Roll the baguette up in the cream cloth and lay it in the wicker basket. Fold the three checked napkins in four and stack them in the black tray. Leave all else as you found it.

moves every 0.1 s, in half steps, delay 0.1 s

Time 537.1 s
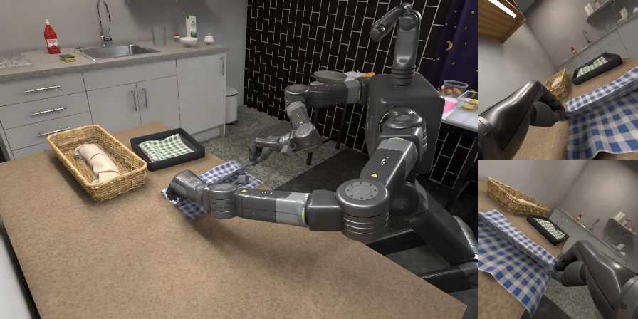C530 R516636485461590516424458549000t514539625i521549625m504547625r487547622l472549610e560597543 L463636434462581545563558448000t512461625i520450626m504452626r487453622l472451609e565594370

hold
hold
hold
R499496502
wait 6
R504500500500498500500 L505498498
R508502497 L508502497
R512506495499496497500 L511504492502500501500
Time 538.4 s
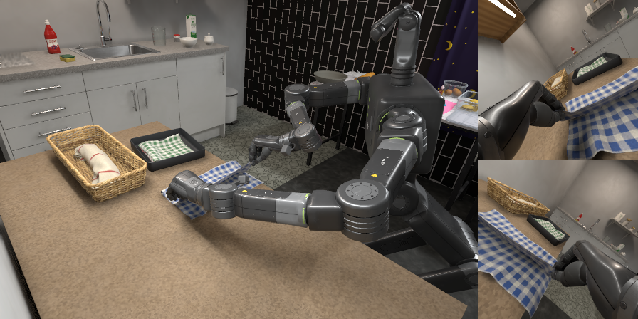C530 R516636484461590516424458549000t514539625i521549625m504547625r487547622l472549610e560597543 L463636434462581545563558448000t512461625i520450626m504452626r487453622l472451609e565594370

R514508491499494497500 L514506491
R514510489499494497500 L515508488501500503500
R514512489499494497500e505520496 L514508489501500503500
R514512489497492496500e505526498 L515510488
R514512489497492496500e506528501 L515512488502500501500
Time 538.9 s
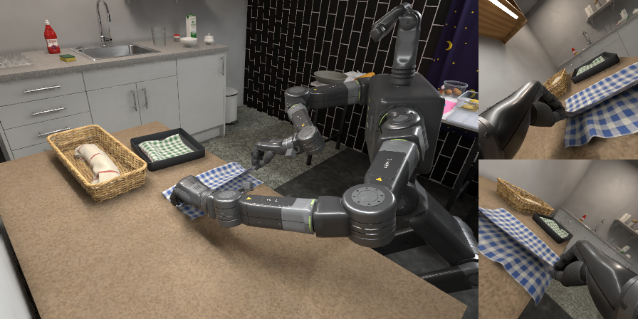C530 R519639482462591514420460546000t514539625i521549625m504547625r487547622l472549610e561599543 L466639431461580546562560449000t512461625i520450626m504452626r487453622l472451609e568596368

R514512489497492496500 L515512488
R514512489496492495500 L515512488501500503500
R514512491496492495500 L514508489501500503500
R511510492498492495500 L513508493
R509506496499494497500 L509504496502500501500
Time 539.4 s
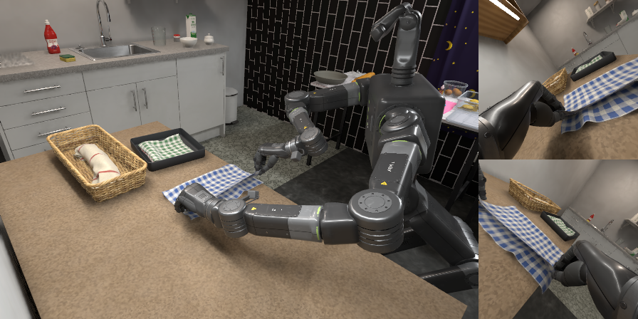C530 R522643479465593509416464541000t514539625i521549625m504547625r487547622l472549610e562604544 L469642428460579547561561450000t512461625i520450626m504452626r487453622l472451609e571598367

R506504496499496497500 L506504496
hold
hold
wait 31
Rt502515494i500492497m500498498r500502500l500502500 Lt504484494i500509497m501503498r500498500l500498501
Rt502504497i500502500m500507500r500507500l499507500 Lt503495497i501499499m500494499r499490501l499492501
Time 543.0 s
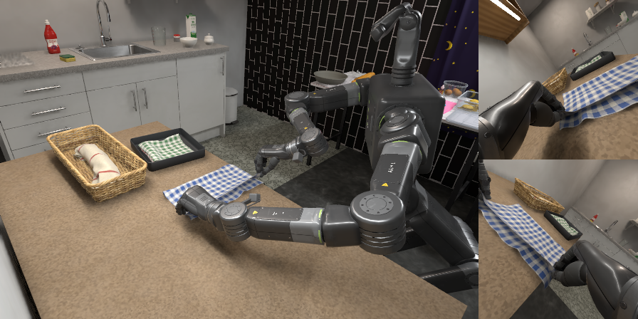C530 R523644478466594508415466539000t514539625i521549625m504547626r487547622l472549610e562604544 L470643428460578547561562450000t512461625i520450626m504452626r487453622l472451609e572598366

Rt501491499i500513501m500513500r499517500l499517500 Lt503508499i501487501m500484500r500485500l499486501
Rt501487499i499515500m500516500r499521502l499516500 Lt502512499i500486500m500486500r500485500l500485500
Rt501486500i500517499m500513500r500513500l500510500 Lt501513500i500484500m500487500r501492499l501491500
Rt500493500i500510499m500508500r501505499l501506499 Lt500507500i500491499r500493500l501493499
Ri500504500 Lt500502500l501495499
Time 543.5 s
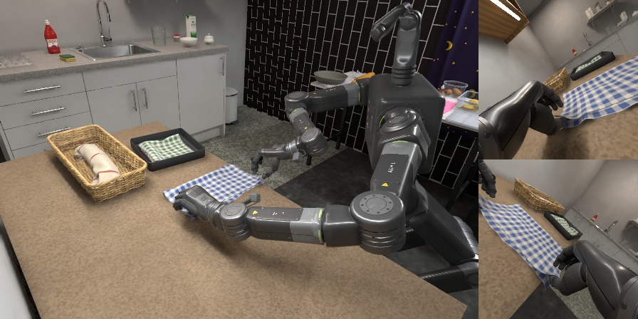C530 R523644478466594508414466539024t515526624i521566625m504565625r487568622l472567610e562604544 L470643428460578547561562450023t515473624i521435626m504434625r488436621l472434610e572598366

Lm500499500
Rt500501500l500501500
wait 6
R504496500 L504494500
R508494497 L506492496
R513492496 L511490492
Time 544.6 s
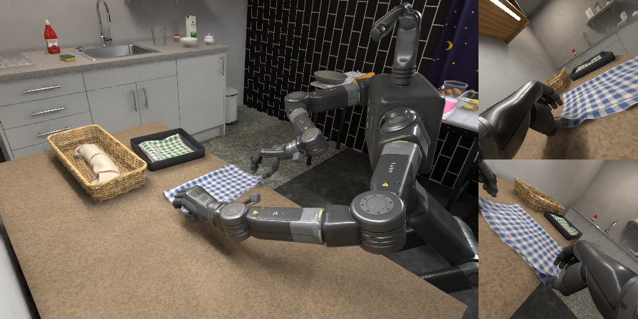C530 R523643478466594508414466539026t515526624i521567625m504567625r487568621l472570609e562604544 L470643427460578547561562450026t515474624i521433625m504432625r487432622l473430609e572598366

R517488493 L513488489
R520484492 L515484488
R521476490 L516478486
R519470489e495476484 L516468486
R518462491e490452484 L515460488
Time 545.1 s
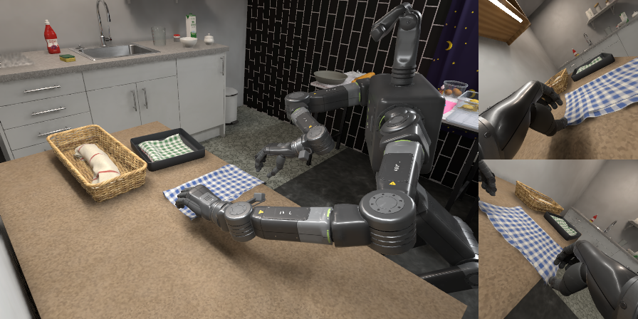C530 R527640476466594508414466539026t515526624i521567625m504567625r487568621l472570609e562604542 L473640424460578547561562450026t515474624i521433625m504432625r487432622l473430609e575596364

R514454494e489434486 L512452490
R511448497e491432491 L509450496
R505446498e495438493 L504446497
R504458502e496456494 L502456501
R502476501 L502474501
